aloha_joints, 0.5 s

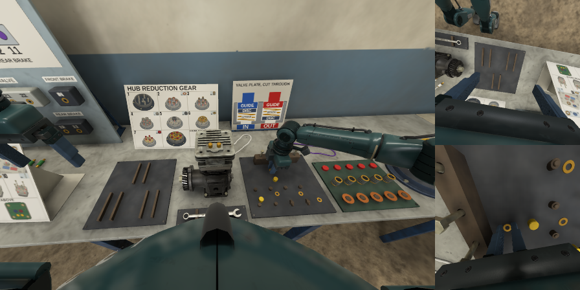R joints 75 46 -98 92 79 -72 -44, 473 -236 800, 0 0 -100, -100 -6 0, 16. L joints 95 87 -69 127 107 -110 44, 301 356 1079, 0 0 -100, 0 100 0, 110. Torso joints 393. Base. Head 0 46. Camera 110 0 1322, 70 0 -72, 0 -100 0
[1.655, 1.510, -1.199, 2.225, 1.866, -1.924, 0.770, 1.00, 1.309, 0.798, -1.711, 1.606, 1.370, -1.251, -0.776, 0.14, 0.393, 0.000, 0.000, 0.000, -0.002, 0.800]

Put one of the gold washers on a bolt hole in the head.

[1.655, 1.510, -1.199, 2.225, 1.866, -1.924, 0.770, 1.00, 1.419, 0.833, -1.641, 1.717, 1.446, -1.405, -0.731, 0.12, 0.393, 0.000, 0.000, 0.000, -0.003, 0.798]
